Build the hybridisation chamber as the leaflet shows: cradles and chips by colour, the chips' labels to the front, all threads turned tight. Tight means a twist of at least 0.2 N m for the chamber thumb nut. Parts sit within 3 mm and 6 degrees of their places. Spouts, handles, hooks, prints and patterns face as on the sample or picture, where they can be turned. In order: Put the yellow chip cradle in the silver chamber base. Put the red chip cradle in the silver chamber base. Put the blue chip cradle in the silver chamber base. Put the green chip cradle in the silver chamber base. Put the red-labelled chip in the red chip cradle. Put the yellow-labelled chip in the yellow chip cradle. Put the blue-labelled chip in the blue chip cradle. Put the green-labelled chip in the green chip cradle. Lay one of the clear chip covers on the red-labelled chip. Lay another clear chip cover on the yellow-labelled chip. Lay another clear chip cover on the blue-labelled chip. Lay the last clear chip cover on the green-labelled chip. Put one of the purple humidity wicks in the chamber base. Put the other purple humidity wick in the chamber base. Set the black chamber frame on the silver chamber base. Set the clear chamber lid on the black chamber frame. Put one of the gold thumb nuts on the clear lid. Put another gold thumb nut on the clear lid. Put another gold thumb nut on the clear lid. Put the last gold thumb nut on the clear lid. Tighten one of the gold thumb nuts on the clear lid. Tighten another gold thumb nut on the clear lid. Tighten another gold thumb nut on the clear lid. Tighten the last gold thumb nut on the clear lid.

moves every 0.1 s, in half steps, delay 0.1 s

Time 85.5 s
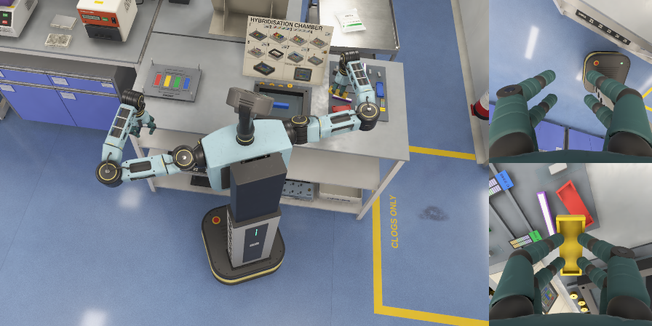C561 R620881564501600500454500411016t519485631i519516631m481516631r481485631e629829488 L398871495500600500596500529038t519527631i519473631m481473631r481527631e383836423

hold
hold
hold
hold
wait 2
R500498500
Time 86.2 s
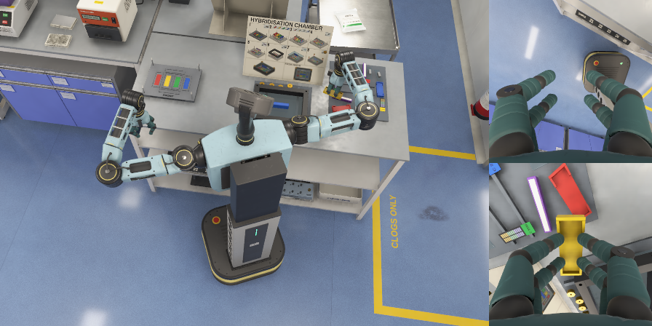C561 R616883564500600500454500411016t519485631i519516631m481516631r481485631e629829489 L398871495500600500596500529038t519527631i519473631m481473631r481527631e383836423

hold
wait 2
B500501501
B504508511
B510521528
B515532544
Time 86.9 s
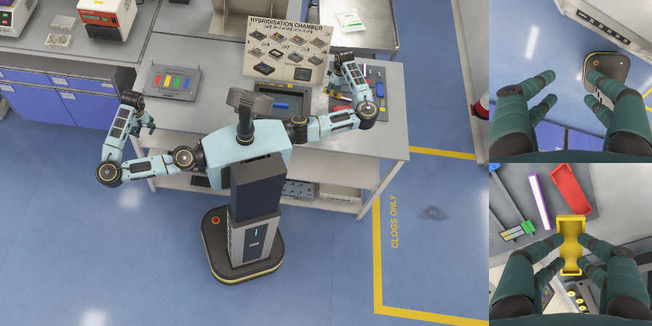C561 R614884566500600500455500411016t519485631i519516631m481516631r481485631e627829490 L397871494499600500595501530038t519527631i519473631m481473631r481527631e381836422

B518537550
B516534546
B511523532
B505510515
B507508514
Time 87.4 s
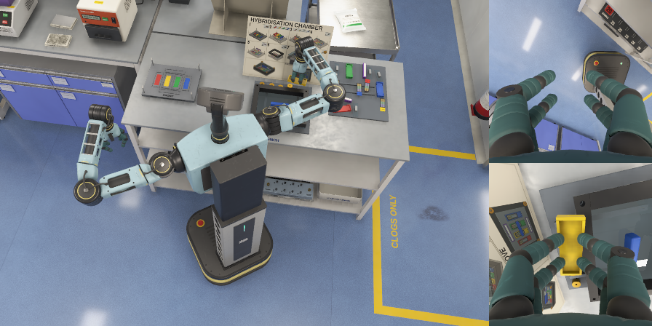C561 R571883583501600499470500405016t519485631i519516631m481516631r481485631e599829510 L368872477501600500589499545038t519527631i519473631m481473631r481527631e368836403

B515517528
B523527544
B526532550
B523529545
B516519530
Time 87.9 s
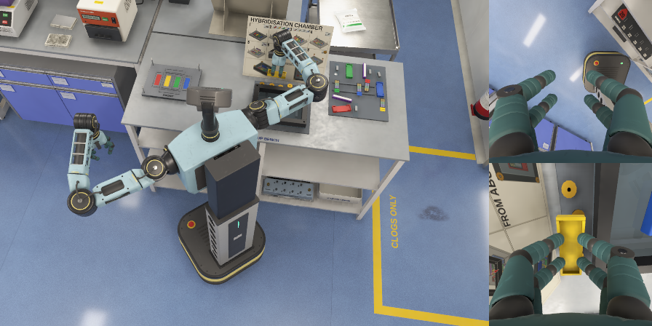C561 R542883595500600500482500402016t519485631i519516631m481516631r481485631e576829526 L353871465500600500583500556038t519527631i519473631m481473631r481527631e360836391

hold
hold
hold
hold
hold
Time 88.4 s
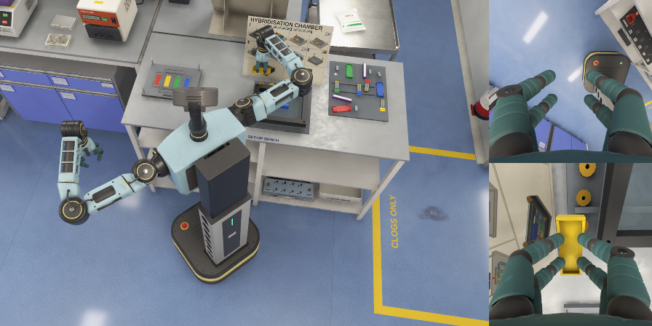C561 R530884598500600500487500401016t519485631i519516631m481516631r481485631e566829531 L348870459499600500580501560038t519527631i519473631m481473631r481527631e357836386

hold
hold
hold
R504500498
hold
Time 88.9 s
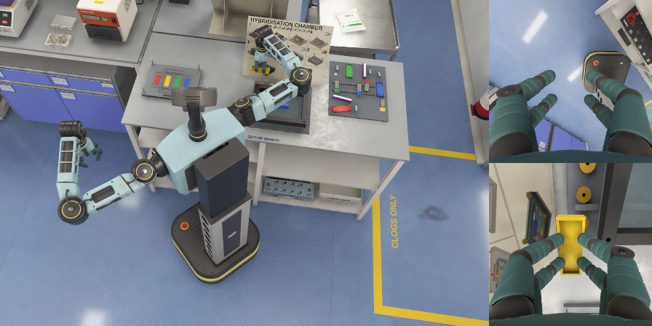C561 R529883598500600500487500401016t519485631i519516631m481516631r481485631e566829532 L346871459500600500580500560038t519527631i519473631m481473631r481527631e357836386

hold
hold
hold
R491498498
R478500499
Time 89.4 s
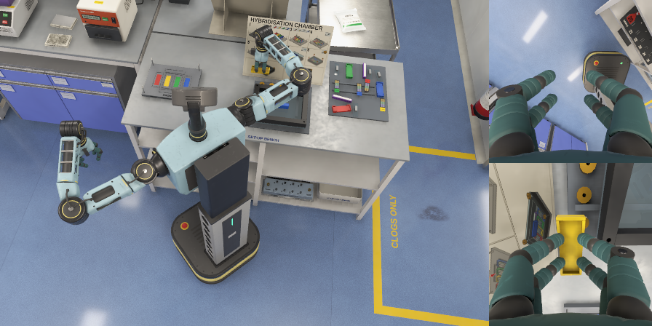C561 R528883598500600500487500401016t519485631i519516631m481516631r481485631e566829532 L346871459500600500580500560038t519527631i519473631m481473631r481527631e357836386

R458500496500498500500
R441500495500494500500
R415500493500484500500
R395500493500472500500
R378502492500462500500
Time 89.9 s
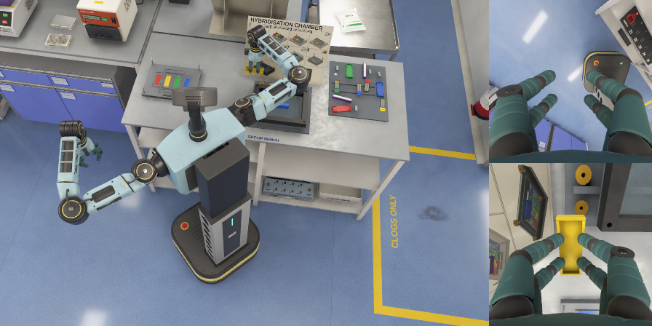C561 R519884598500600500491500400016t519485631i519516631m481516631r481485631e563832536 L346871459500600500580500560038t519527631i519473631m481473631r481527631e357836386

R370502492500454500500
R368502492500450503500
R368500492500446503500
R369502491502442501500
R367502489502440501500
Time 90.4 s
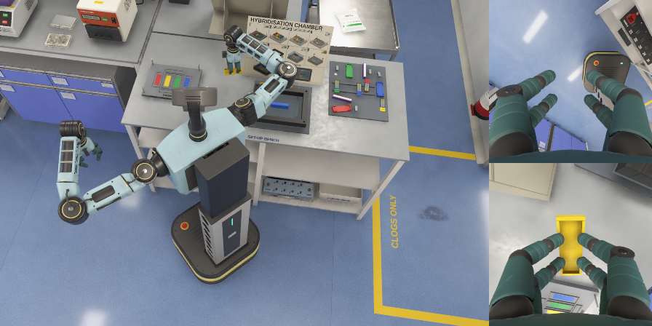C561 R491884597500600499523499403016t519485631i519516631m481516631r481485631e550840549 L346871459500600500580500560038t519527631i519473631m481473631r481527631e357836386

R367502489502438501500e400526552
R368502492499438502500e395520546
R368500492500438500500e390512539
R369502491502438501500
R369502491502438501500
